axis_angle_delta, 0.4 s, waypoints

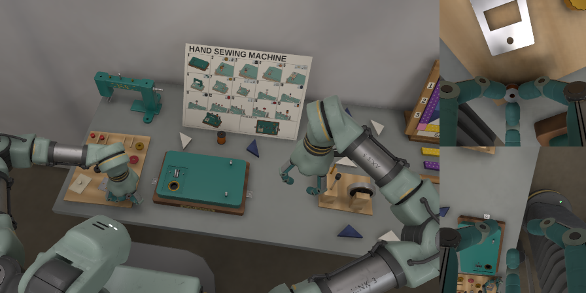R 411 -329 290, 0 0 -100, -94 34 0, 41, tips 0 -29 147, 25 15 146, -25 15 146. L 422 170 15, 0 1 -100, 100 4 0, 18, tips 0 16 133, 15 -9 132, -15 -8 132. Base. Camera -35 -185 1047, 56 8 -83, 15 -99 1

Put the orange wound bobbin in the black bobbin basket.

right position: 0.0 0.0 0.0; gripper: 4.2; thumb: 0.0 0.1 -0.1; index: 0.0 0.0 0.0; middle: 0.0 0.0 0.0
left position: 0.0 0.0 0.0; gripper: 0.0; thumb: 0.0 -0.3 0.0; index: -0.4 0.2 -0.2; middle: 0.4 0.2 -0.2
base: 0.0 0.0 0.0
